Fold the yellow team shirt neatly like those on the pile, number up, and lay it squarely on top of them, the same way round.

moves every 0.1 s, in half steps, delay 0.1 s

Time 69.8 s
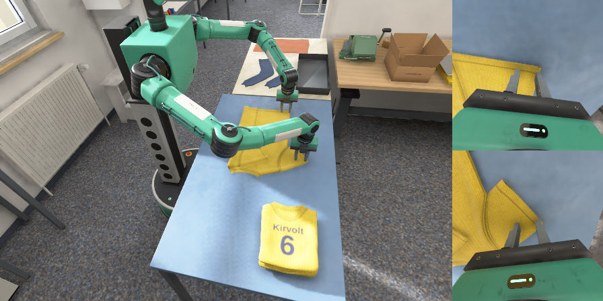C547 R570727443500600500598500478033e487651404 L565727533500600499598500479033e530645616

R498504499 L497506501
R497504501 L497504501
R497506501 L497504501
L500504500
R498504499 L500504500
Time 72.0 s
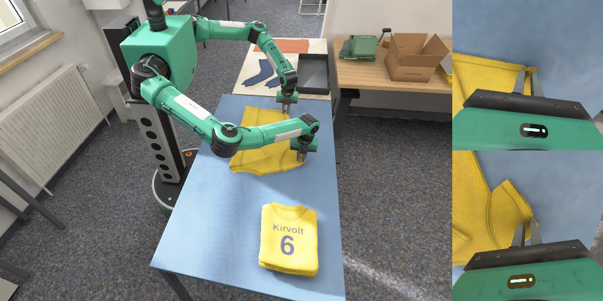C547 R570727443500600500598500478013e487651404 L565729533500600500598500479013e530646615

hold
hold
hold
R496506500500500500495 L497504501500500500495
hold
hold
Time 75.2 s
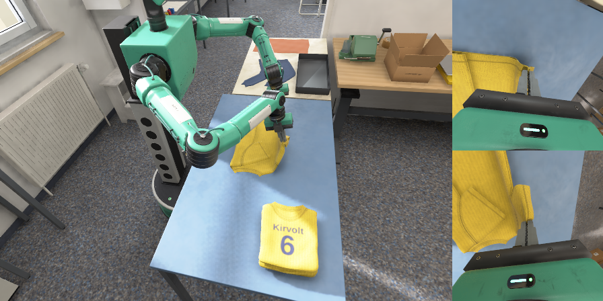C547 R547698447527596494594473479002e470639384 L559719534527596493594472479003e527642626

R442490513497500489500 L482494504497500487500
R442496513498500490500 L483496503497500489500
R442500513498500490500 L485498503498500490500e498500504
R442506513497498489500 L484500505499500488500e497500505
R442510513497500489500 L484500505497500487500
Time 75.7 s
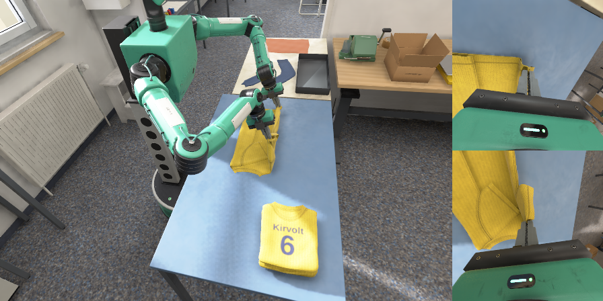C547 R530697451538592491590461480002e460639378 L554718535538592492590461480003e525642629

R444514512498500490500 L485502503497500489500
R449518512498500490500 L485504503497500489500
R453524509497500489500 L487506503498500490500
R457528509497500489500e487516495 L487506503498500490500
R461528510499500493500 L487506503497500492500
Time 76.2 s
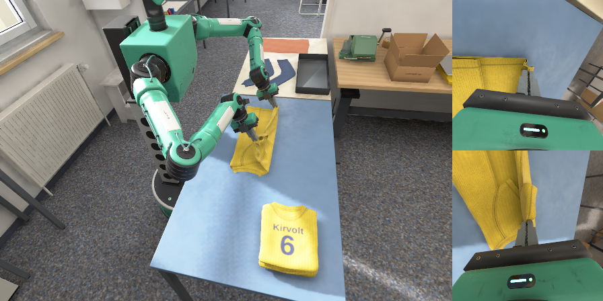C547 R516703454547588489586452481002e455644376 L551719535547588489585452481003e524645631

R464530509500500496500 L489506503498500495500
R470532507 L492508503
R475532505 L493508501
R478532504 L493508501
R482532504 L495508502
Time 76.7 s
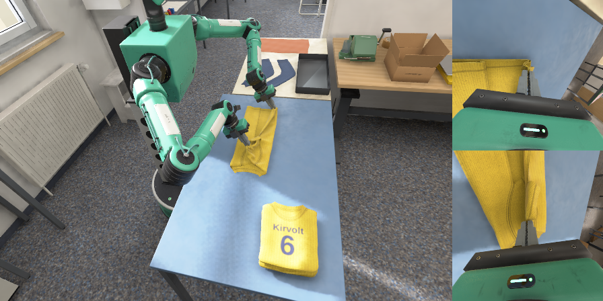C547 R509712456548587489585450481002e452650376 L549722536549586489584450481003e523647631

R487530504 L495506502
R489528503 L495506502
R490526502 L496506503
R493524501 L499506502
R496522500 L497504501
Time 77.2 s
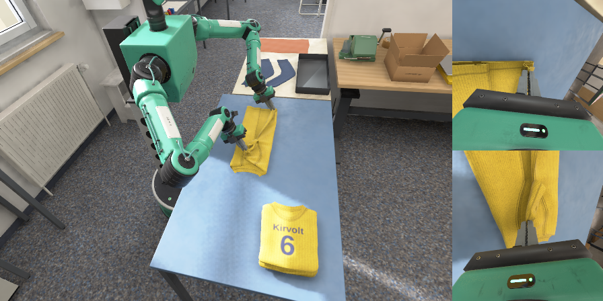C547 R506720456548587489585450481002e450654376 L548724536549586489584450481003e523649631

R497518501 L497504501
R497510501
hold
hold
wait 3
R499498502500500500514 L497498501500498500515
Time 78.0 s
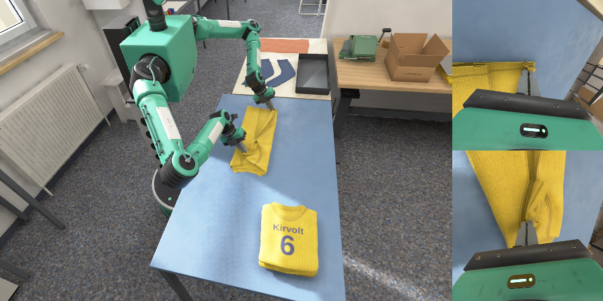C547 R506723456548587489585450481002e450655377 L548725536549586489584450481003e522649631

R496496503500500500512 L495498502500498500511
R492496503501500498518 L490498502500500500525
R490494502 L485498503
R487494503500500500519 L482496504500500500519
R487494503 L482494504
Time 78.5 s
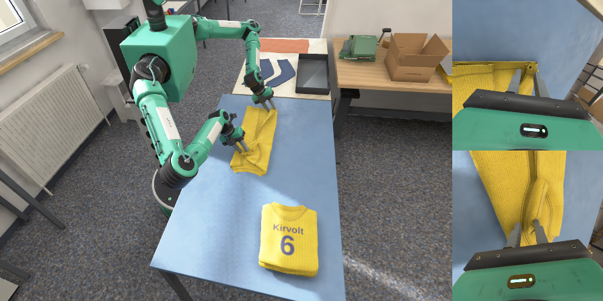C547 R504722456549587489585450481034e449655376 L545724537549587489585450482034e522649632

R487492504 L482494504
R487490504e504494500 L479494505e503496499
R487490504 L477494506
R485486503501498503500 L475492505
R485482503501498507503 L472490506502500501503
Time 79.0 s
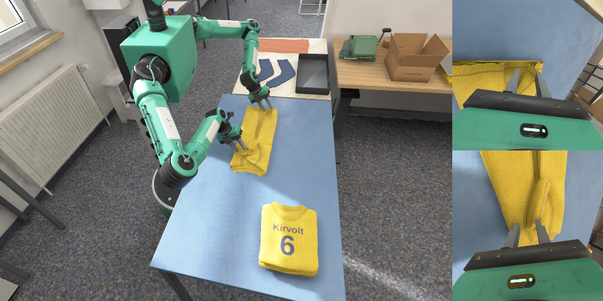C547 R501720457548587489585450481034e449655376 L541723538549587489585450482034e522649633

R485476503503498513503 L470484505502498505503
R487472504503500517500 L470478505503498511500
R490468502503500520500 L473468504503498517500
R493466501504500522500 L479462505504500522500
R496468500504500522500 L484458505505500525500
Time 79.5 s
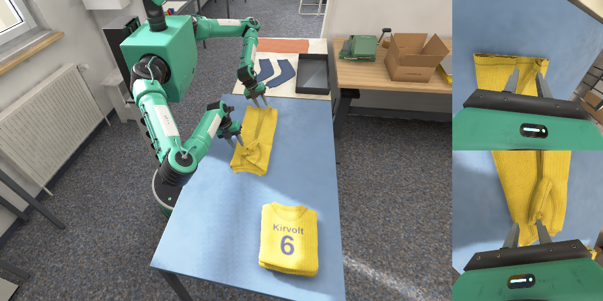C547 R498712458533594493592466481037e451648375 L533716539538592492590461481037e522645634

R499472502505500521500 L487458504505500525500
R499478502503500517500 L490464502504500522500
R500484500501500512500 L493474501504500518500
R500492500 L496486500503500511500
L497494501e504490497
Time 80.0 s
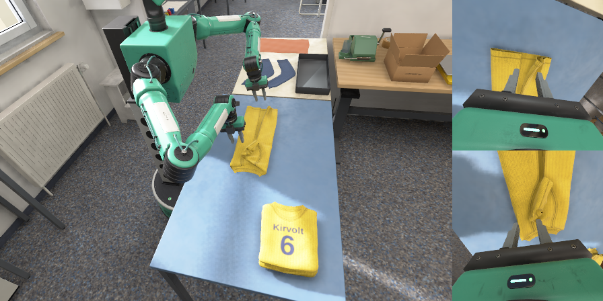C547 R498707458521598495596479480037e453644375 L531708540521598496596479480037e523639634

hold
hold
hold
hold
R504498500502494501500
R509498500501488503500
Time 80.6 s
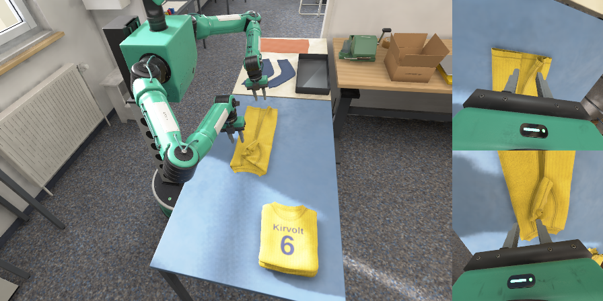C547 R498707458520598496596479481037e453644375 L531708540520598496596479480037e524638633

R514500498498484504500
R519500498498480504503
R521500499500474504500
R523502498499470506500
R526504498499470506500
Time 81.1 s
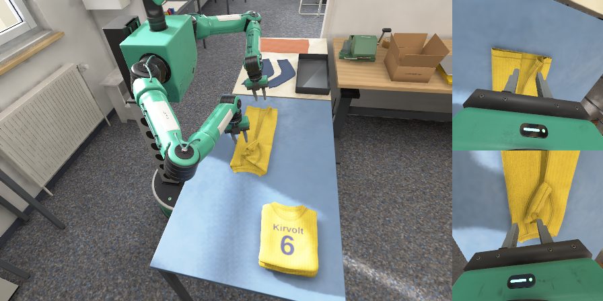C547 R504707457517599499599483500040e455642375 L531708540520598496596479480037e524638633

R525504499499470506500e516488504
R523506498499470506500
R523506498499470506504
R521506497499470506500
R521506497499470506500
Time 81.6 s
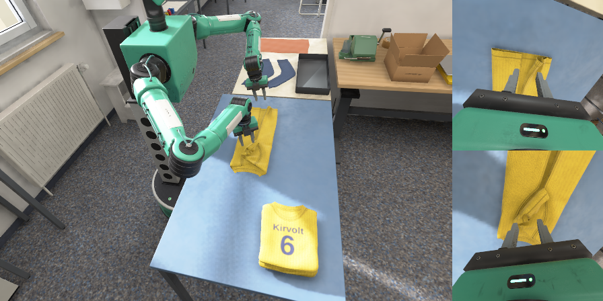C547 R511709457510599502595490529044e459640377 L531708540520598496596479480037e524638633

R521508497501470507500
R523508498499472506503
R523510498498472504500
R524514497498470504500
R524518497498468504500
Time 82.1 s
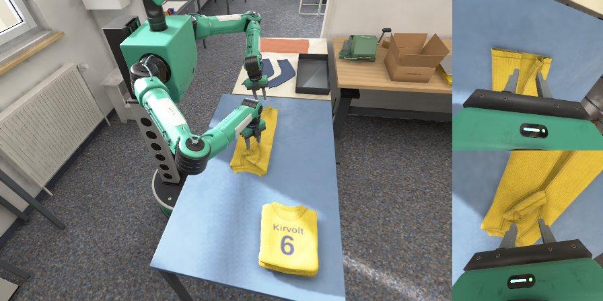C547 R518712456504600503584495554047e464640380 L531708540520598496596479480037e524638633

R524522497496468503503
R520526497496470503500
R512528499498472504500
R504528502499482502500
R495526504498492499500
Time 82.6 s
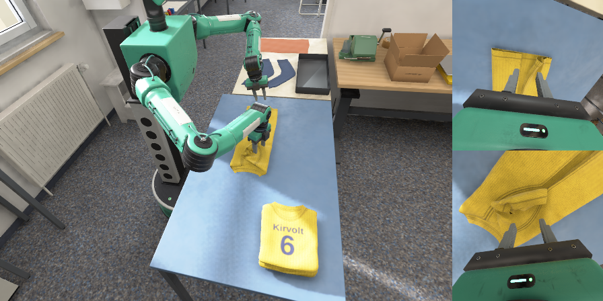C547 R523719455500600501567499575050e468642383 L531708540520598496596479480037e524638633

R492520507
R492514507
R489508508
R486502511e504498502
R483498511
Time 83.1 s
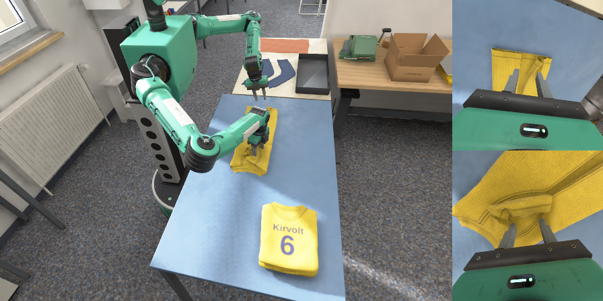C547 R521724457500600500564500577050e469644384 L531708540520598496596479480037e524638633

R482498513
R481500515
R482498513
R482498513
R481498515
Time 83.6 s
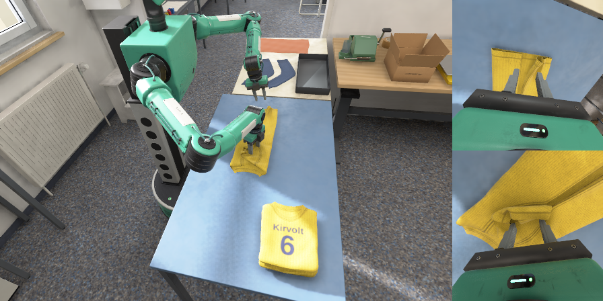C547 R517724460500600500564500577050e469645385 L531708540520598496596479480037e524638633

R481498515
R482498513
R484498514
R484498514
R481498515
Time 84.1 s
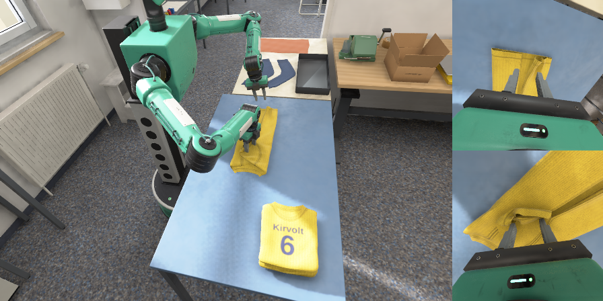C547 R512724464500600500564500577050e470646385 L531708540520598496596479480037e524638633

R481498515
R482498513
R482498513
R481500515
R481500515
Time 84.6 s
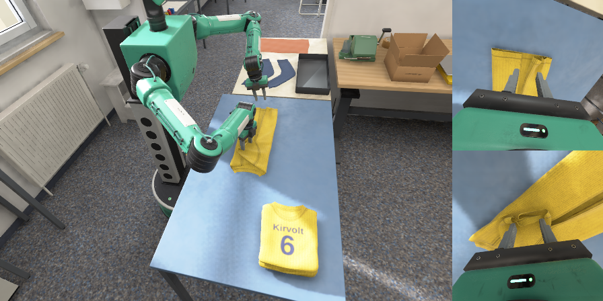C547 R508724468500600500564500577050e470647386 L531708540520598496596479480037e524638633

R482498513
R482496513
R482494513
R482490513
R484482514
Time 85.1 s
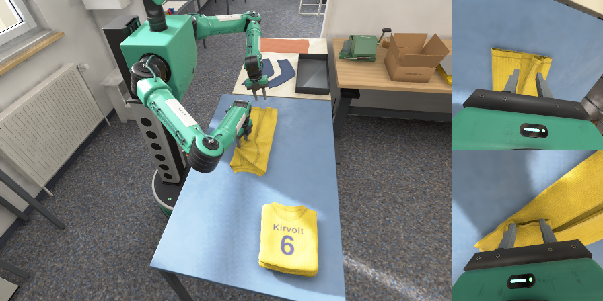C547 R503723472500600500564500577050e471648387 L531708540520598496596479480037e524638633

R487474512
R489464508
R493458505
R495454502
R496456503e506472496
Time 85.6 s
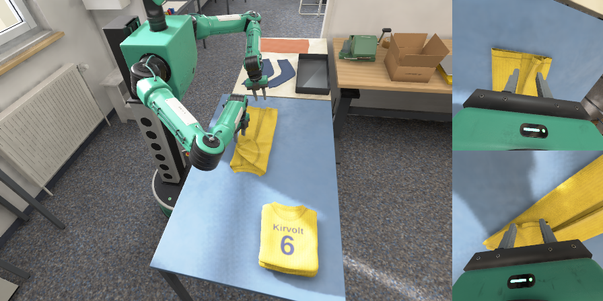C547 R501716474500600500564500577050e472646387 L531708540520598496596479480037e524638633

R497466501
R497476501
R498488499
hold
hold
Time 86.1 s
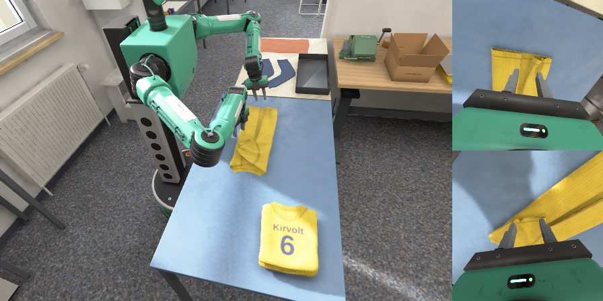C547 R500708474500600500564500577050e473641386 L531708540520598496596479480037e524638633

hold
B501498495
B503494481
B506488463
L499498493500500500500 B509484451
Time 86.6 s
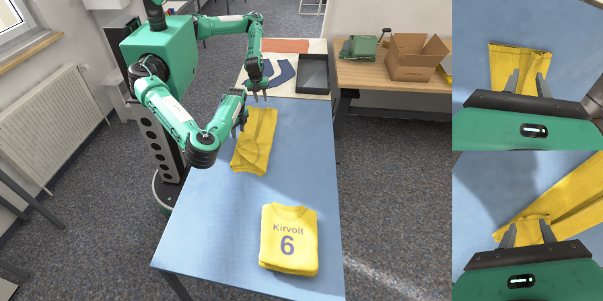C547 R498708467500600500568500573050e465641380 L532708531520598495594479474037e531638624

B509483449
B508485455
B505490470
L496498507
hold
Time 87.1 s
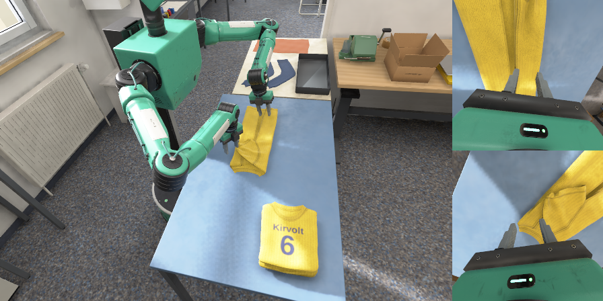C547 R490708447500600501577499563050e447641366 L533708505519598493590479462037e544638599

hold
hold
hold
hold
hold
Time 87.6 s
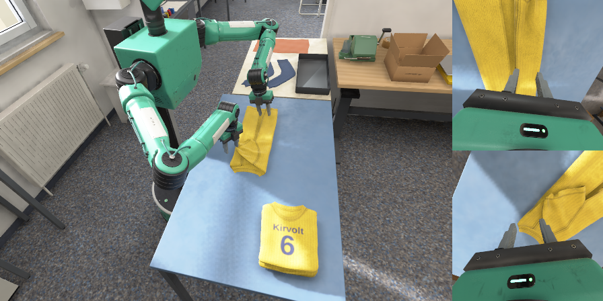C547 R490708447500600500577500563050e447641367 L533708506519598492590479462037e544638600

hold
R501498512500498500500 L501498507500504500500
R503496524500496500500 L505498512502510501500
R507494539500492500500 L508498520503516504500
R509494549500490500497 L511498523503520504500
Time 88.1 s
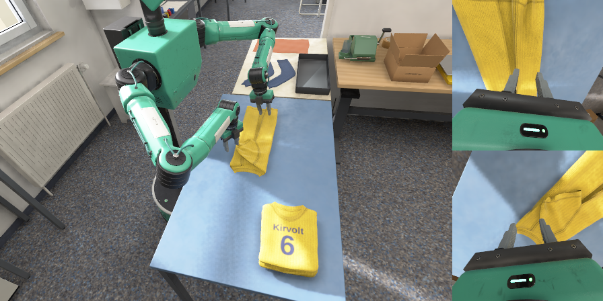C547 R491708453500600500575500566050e452642370 L534708508517598492588481455037e543637603

R511496557500488500500 L512496529503524504500
R512496564500488500500 L513496531503526504500
R513494567500488500500 L514498530504526502500
R513494567501486498500 L514498530505528503500
R512496564501486498500 L513496527504528505500
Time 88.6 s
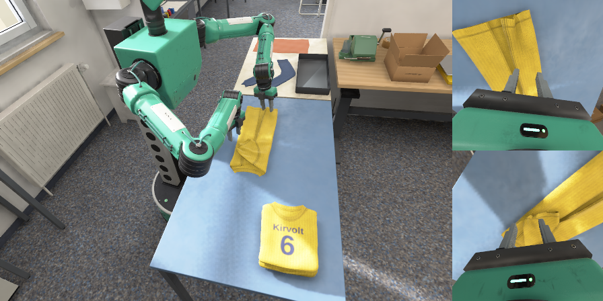C547 R495707470500600500567500574047e468644382 L538708517512599492574485435037e540634612

R512498564500488500497 L511496526504528505500
R513498567500488500500 L511498526504528505500
R513498567500486500500 L511498526504526505500
R512498564500486500500 L508498524505526503500
R512498564501486498500 L507498522504528502500
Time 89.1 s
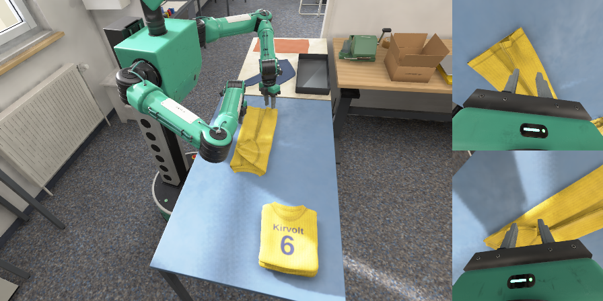C547 R499707488499600500557501582044e481646398 L542708524506600493555491417037e537631618

R514498565501486498500 L508498520503528504500e495488511
R514498565500488500497 L508498520504526505500
R514498565501488498500 L509500518505528503500
R515500564499488497500 L507502517504528502500
R516504562499488497500 L506502514501528503500
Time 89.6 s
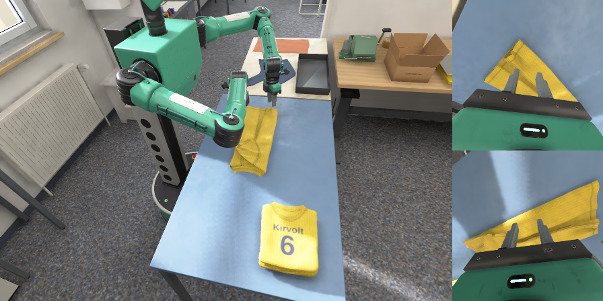C547 R504707507500600499546501589041e491647416 L545708529501600496531496405037e535629621

R517506563500488496500 L506504514501528503500
R518508565500486496500 L505506516504528502500
R517510563501486498497 L504508513504526502500
R519512564501488498500 L505510512504526502500
R520512562499488497500 L505512512502528501500
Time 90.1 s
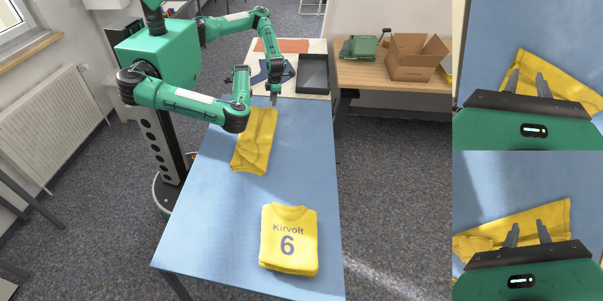C547 R510710525502600499535500594038e496648434 L547711533498600498505498400037e534630623

R521512565500488496500 L503514513501528503500
R522514563502488496500 L503514513503528504500
R517514554501488498500 L503510508504524502500e505496496
R515510541499492497500 L500508504502518501500
R510506530499494497500 L499506502500514500500
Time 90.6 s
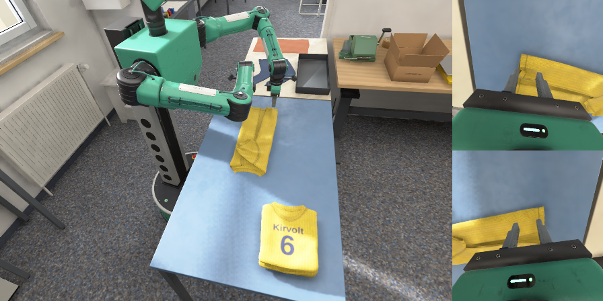C547 R515714540504600498525501597038e498649450 L548714536495600500481499402037e534630623

R505502521501496498500 L499504502500510500500
R502502510501498498500
hold
R498498499
hold
hold
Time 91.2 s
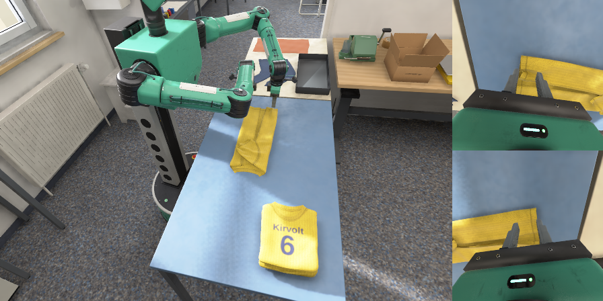C547 R517714543505600498523500597038e498649453 L549715537495600501477499403037e534630623

hold
R497498496 L496498498
L496498495
hold
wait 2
R496506498 L498506499
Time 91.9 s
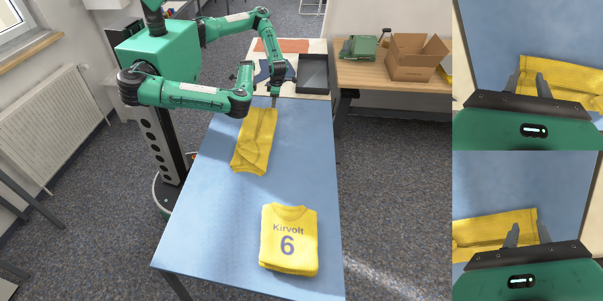C547 R517714543505600498523500597038e498649453 L548715536495600501477499403037e534630622

R499514497 L498514499
R499518497 L499518497
R499518497 L502518496
R499518497 L499518497503502499500
R499516497 L497516496
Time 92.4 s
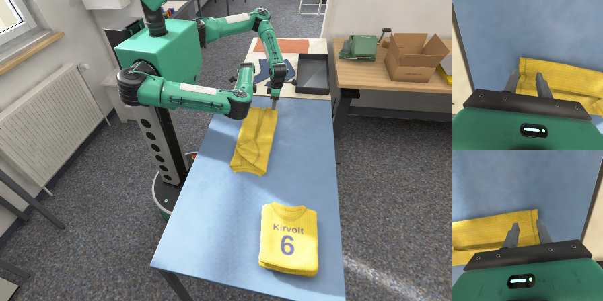C547 R517719543505600498523500597038e498651453 L549720536495600501477500403037e535632621

R499516497 L499516497500500500500
R501518498 L501518498
R500518500 L499518497
R498516499 L499516497
L499508497
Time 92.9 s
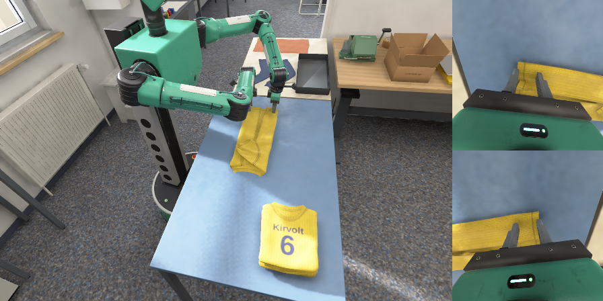C547 R517724542505600498523501597038e497653454 L549725535495600501477500403037e536635619

hold
R498498499502500501500
hold
hold
hold
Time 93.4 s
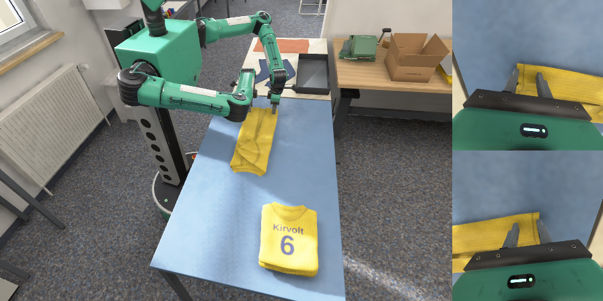C547 R517725542505600499523500597038e497654453 L549726535495600501477500403037e536635619

L497500501
R498502499 L497502501
R498504499 L496504498
R498504499 L496504498
R498504499 L498504499
R498504499 L498504499
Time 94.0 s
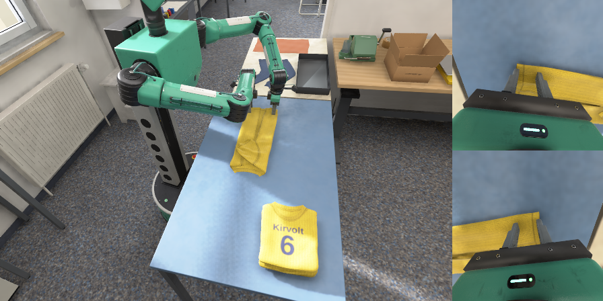C547 R518726542505600499523500597038e497654453 L549727535495600501477500403037e536635619

R498504499
R498504499 L497502501
R498504499
R498504499 L498502499
R498504499 L498502499
